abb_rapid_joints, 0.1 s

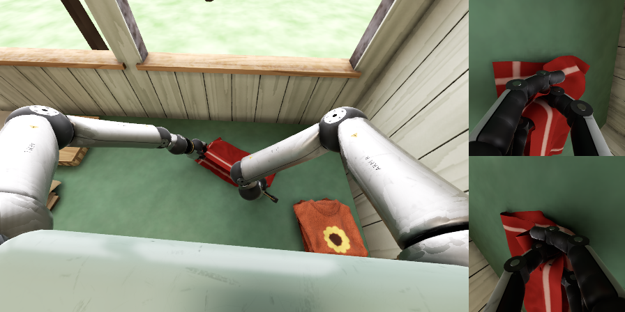R joints 75 0 -131 92 -71 -42 41, 463 -85 43, 45 -25 -86, -75 41 -52, 0, tips 0 9 139, 23 -11 140, 0 18 152, -23 -13 140. L joints 74 39 -122 84 -14 -15 -80, 621 196 48, 46 -26 -85, 74 -41 53, 0, tips 0 -4 142, 23 13 139, 0 -16 151, -23 13 140. Torso joints 890. Base. Head 5 57. Camera 125 8 802, 54 4 -84, 8 -100 0
T_ROB_R: MoveAbsJ [75.4,-0.1,-130.9,92.3,-70.5,-41.6,41.1], vmax, fine, tool0;
T_ROB_R: g_MoveTo 0.0;
T_ROB_R: Set_thumb [0.0,9.3,138.5];
T_ROB_R: Set_index [23.0,-11.3,139.7];
T_ROB_R: Set_middle [0.0,18.4,151.5];
T_ROB_R: Set_ring [-23.0,-12.8,140.0];
T_ROB_L: MoveAbsJ [73.8,38.9,-122.4,83.5,-14.3,-15.3,-80.3], vmax, fine, tool0;
T_ROB_L: g_MoveTo 0.0;
T_ROB_L: Set_thumb [0.0,-4.5,141.8];
T_ROB_L: Set_index [23.0,13.0,139.3];
T_ROB_L: Set_middle [0.0,-16.0,151.1];
T_ROB_L: Set_ring [-23.0,12.6,139.9];
Set_torso [889.7];
Set_base [0.0,0.0,0.0];
Set_head [4.5,57.3];

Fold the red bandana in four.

T_ROB_R: MoveAbsJ [75.1,-0.2,-131.0,92.1,-70.3,-41.7,41.0], vmax, fine, tool0;
T_ROB_R: Set_thumb [0.0,20.3,129.6];
T_ROB_R: Set_index [23.0,-11.2,139.4];
T_ROB_R: Set_middle [0.0,-13.3,137.9];
T_ROB_R: Set_ring [-23.0,-13.6,139.6];
T_ROB_L: MoveAbsJ [73.0,39.1,-121.4,83.2,-14.4,-15.3,-81.0], vmax, fine, tool0;
T_ROB_L: Set_thumb [0.0,-21.2,129.2];
T_ROB_L: Set_index [23.0,13.1,139.4];
T_ROB_L: Set_middle [0.0,14.2,137.5];
T_ROB_L: Set_ring [-23.0,14.6,138.4];
Set_torso [891.1];
Set_base [-0.1,0.0,0.0];
Set_head [4.5,57.2];
